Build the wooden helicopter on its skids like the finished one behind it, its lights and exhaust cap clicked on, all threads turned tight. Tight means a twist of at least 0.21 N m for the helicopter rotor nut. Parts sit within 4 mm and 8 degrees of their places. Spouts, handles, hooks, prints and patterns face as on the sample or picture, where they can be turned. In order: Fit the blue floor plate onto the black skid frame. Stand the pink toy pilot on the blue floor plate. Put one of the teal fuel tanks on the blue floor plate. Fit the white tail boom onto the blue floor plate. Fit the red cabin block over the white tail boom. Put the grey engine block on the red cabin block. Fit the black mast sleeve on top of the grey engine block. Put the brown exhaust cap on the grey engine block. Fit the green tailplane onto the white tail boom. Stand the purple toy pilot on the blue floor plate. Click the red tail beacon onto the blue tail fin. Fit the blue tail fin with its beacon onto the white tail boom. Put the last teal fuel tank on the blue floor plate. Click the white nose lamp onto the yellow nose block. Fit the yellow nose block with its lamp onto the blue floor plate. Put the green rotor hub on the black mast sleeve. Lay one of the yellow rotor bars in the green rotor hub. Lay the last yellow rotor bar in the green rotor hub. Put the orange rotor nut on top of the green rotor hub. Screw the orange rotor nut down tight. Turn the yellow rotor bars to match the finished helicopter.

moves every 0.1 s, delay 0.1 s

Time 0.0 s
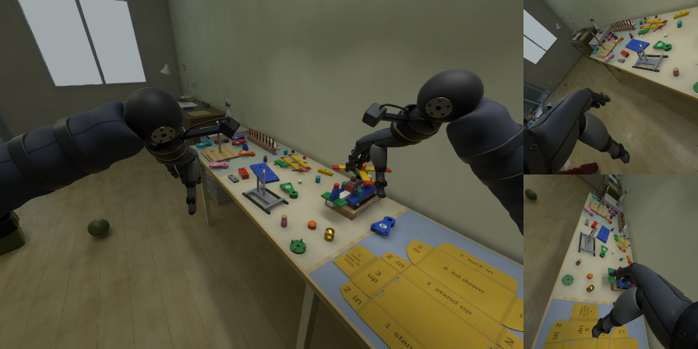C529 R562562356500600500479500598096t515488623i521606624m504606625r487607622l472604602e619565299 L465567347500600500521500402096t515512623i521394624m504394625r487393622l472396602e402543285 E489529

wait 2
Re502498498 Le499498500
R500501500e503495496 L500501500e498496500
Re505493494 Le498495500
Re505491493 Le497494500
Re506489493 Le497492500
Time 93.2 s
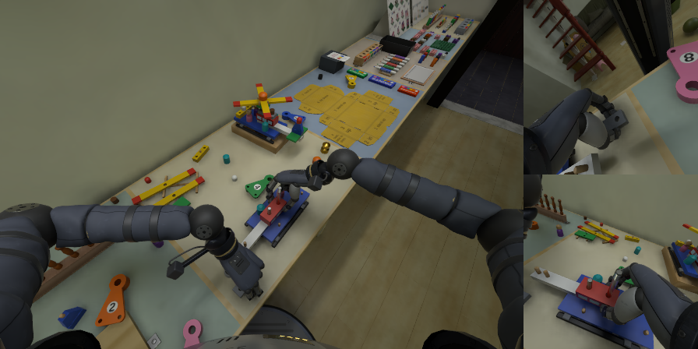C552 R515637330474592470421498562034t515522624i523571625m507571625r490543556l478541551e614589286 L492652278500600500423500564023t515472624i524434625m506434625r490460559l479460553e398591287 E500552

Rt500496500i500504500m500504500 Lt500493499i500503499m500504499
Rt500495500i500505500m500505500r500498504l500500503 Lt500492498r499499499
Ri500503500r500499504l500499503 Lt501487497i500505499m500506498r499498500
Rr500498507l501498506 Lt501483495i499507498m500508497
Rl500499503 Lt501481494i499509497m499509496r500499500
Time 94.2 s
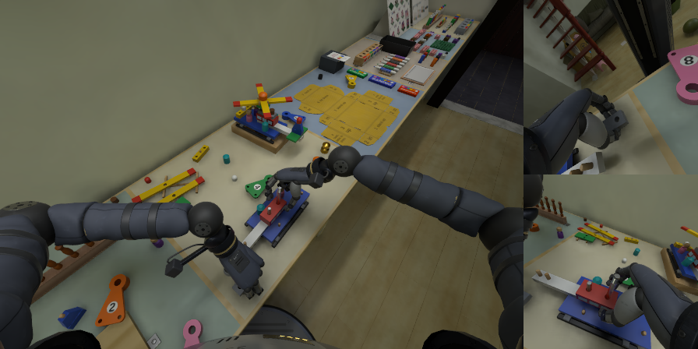C552 R515633330474592470421498562046t515516624i523577625m507578625r490540565l478540558e614588287 L492648279500600500423500563023t515473624i524435625m506435625r490457556l478459551e398589287 E500552

R506456498501500499500r500500501 L505458523500492500500m499512495
R513455497t500501500 L507458529500490500500t502477492
R521463496502501498500t501508499i500497500m500496499r500500499 L508465536500487500500t502480494i499510497m499511496r500499499
R529474493503501497500t500502500i501498500m500498500r500499500 L510472543500485500500t502483495i499509497m500509497
R538487491504501496500t501510499i500495500m499495499r500500499 L511476546500484500500t501485496i499508498m500508497e508484513
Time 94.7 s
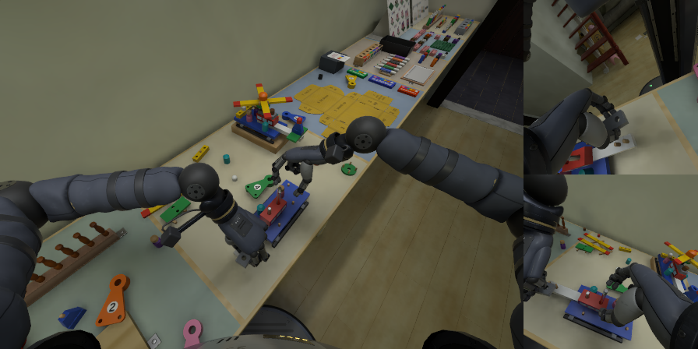C552 R523611329476593473422498562041t515520624i523576625m507576625r490541566l479540559e622576285 L496626295500600500411500547023t515473624i523435625m506435625r490457556l478459551e399579294 E500552

R545497490505501495500t500498500i501500500m500500501r500500501 L511477547500483500500t501486496i499507498m500507497
R549502489505502495500i500501500 L511477547500483500500t501487496i499506498
R549503489505502495500m500502500 L511477547501484500500t501487497
R549503489505501495500l500499501 L511479547501483500500t502483495i499508498m500508497
R549502490505501494500 L511483547500483500500t502476493i499511497m500511496
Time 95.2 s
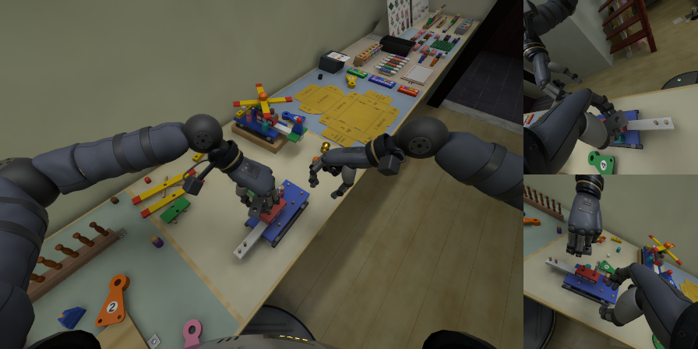C552 R548610324484597483424499565041t515519624i524575625m506575625r490540566l479540559e637566264 L501613321500600500401500517024t515474624i523435625m506435625r490457556l478459551e405572301 E500552

R549502489505502494500 L511495548500483500500t503474491i499512496m499512495
R549503489505502495500 L511506548501483500500i499513496m499513495e518498510
R549503489505501495500 L510513545501484500500t502476492i499512496e518500509
R549503489505501494500 L509516541501486500500e518502508
R546503490505502495500 L506514530501489500500t502478493i498511497m500511496
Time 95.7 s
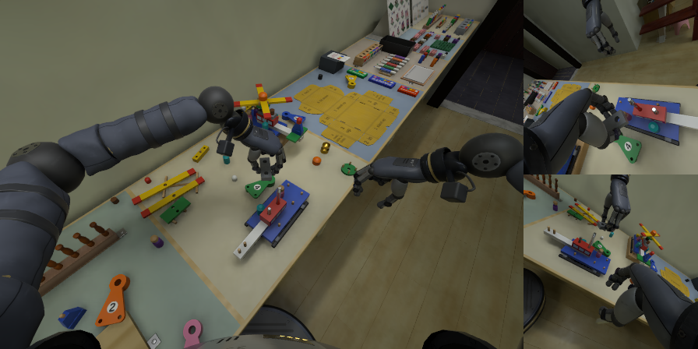C552 R575611319494600493426500567041t515519624i524575625m506575625r490540567l478539560e643552241 L507614346500600499401500486023t515473624i524435625m506435625r490457556l478459551e415571307 E500552

R540502491504502496500 L504509520501492500500t502481495i498509498m500510497
R530501493503501496500 L502505510t502483495i499508498m499509497
R520501496502501497500 Lt501485496i499508498m499508497
R510501498 L500501501t501487496i499506498m499507497
Lt501488497
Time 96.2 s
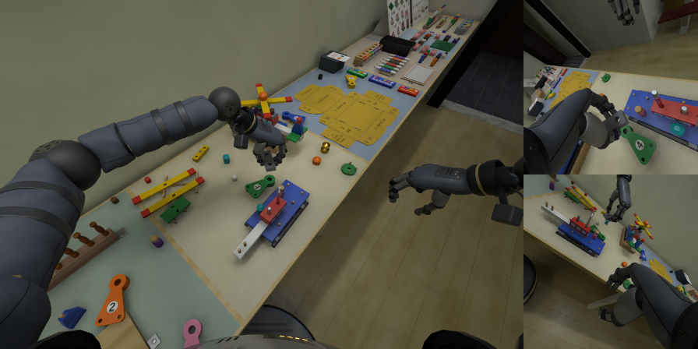C552 R592612316500600500427500569042t515519624i524575625m506575625r490540567l478539560e643545231 L508617354500600500403500477023t515473624i524435625m506435626r490457556l478459551e418572308 E500552

R500500500 Lm500506498
R500500500 Lt502482495i499508498m500508497
Lt502477493i499510497m500510496
Lm500511496
hold
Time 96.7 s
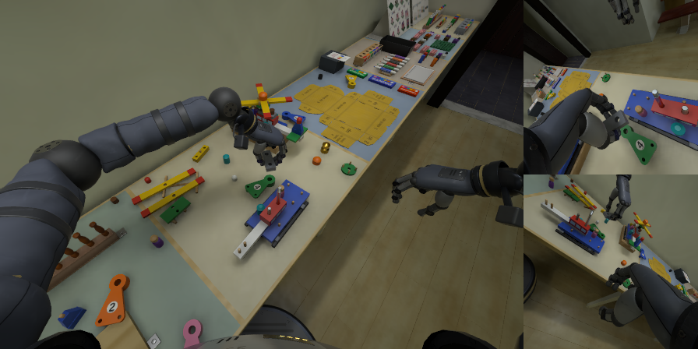C552 R593612316500600500427500569042t515519624i524575625m506575625r490540567l478539560e643544231 L508617354500600500403500477023t515473624i524435625m506435625r490457556l478459551e418572308 E500552

Lt502479493m499511496 B500500503
B500500508
Lt502480494m499510496 B500500515
B500500520
L498500500500499500500 B500500526
